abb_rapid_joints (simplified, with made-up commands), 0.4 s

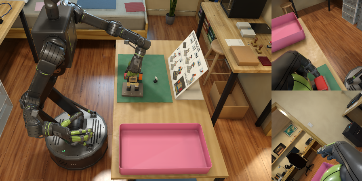R joints -31 11 81 115 115 -57 23, 219 -539 1097, 87 49 4, 49 -87 10, 96, tips 15 -12 123, 21 106 124, 4 106 125, -13 107 122, -28 104 102. L joints 63 7 -63 70 93 -88 -30, 411 -65 950, -40 13 -91, 10 99 9, 18, tips 18 -22 125, 16 -66 125, 6 -45 62, -10 -43 56, -22 -42 51. Torso joints 467. Base. Camera 383 -1183 1963, 6 69 -72, 100 -4 4
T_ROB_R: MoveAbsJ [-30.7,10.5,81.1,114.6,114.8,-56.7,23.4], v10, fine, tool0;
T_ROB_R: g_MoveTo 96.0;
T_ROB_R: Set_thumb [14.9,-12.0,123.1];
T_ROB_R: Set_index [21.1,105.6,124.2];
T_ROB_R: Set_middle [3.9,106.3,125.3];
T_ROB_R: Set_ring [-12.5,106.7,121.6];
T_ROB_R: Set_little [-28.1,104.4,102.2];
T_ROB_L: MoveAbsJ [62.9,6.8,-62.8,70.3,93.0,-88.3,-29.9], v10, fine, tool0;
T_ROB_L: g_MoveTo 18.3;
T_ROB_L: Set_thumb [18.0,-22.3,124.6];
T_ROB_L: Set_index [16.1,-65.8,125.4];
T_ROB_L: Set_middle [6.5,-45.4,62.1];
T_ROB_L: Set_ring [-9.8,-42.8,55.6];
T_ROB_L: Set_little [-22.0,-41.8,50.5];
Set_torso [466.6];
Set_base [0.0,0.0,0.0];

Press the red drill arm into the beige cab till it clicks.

T_ROB_L: MoveAbsJ [62.9,6.7,-62.9,70.0,92.9,-88.4,-30.1], v10, fine, tool0;
T_ROB_L: g_MoveTo 31.8;
T_ROB_L: Set_thumb [15.2,-13.7,124.3];
T_ROB_L: Set_index [15.6,-77.4,125.3];
T_ROB_L: Set_middle [6.5,-43.2,69.4];
T_ROB_L: Set_ring [-9.8,-40.2,60.4];
T_ROB_L: Set_little [-21.5,-40.1,55.1];
